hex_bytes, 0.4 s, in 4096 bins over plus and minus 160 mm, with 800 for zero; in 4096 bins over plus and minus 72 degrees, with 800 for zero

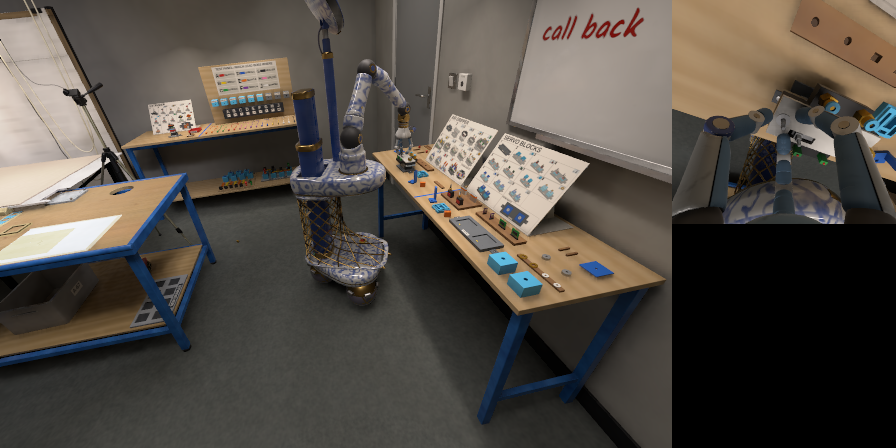R 357 587 1718, 0 100 1, 6 1 -100, 31, tips 0 -23 147, 20 12 147, -20 11 147. Base. Camera 1392, -5 53 85, 100 9 0

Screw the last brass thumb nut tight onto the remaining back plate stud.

80380081E7FE805763DFB8008478007C87DB8008487DE803800800800
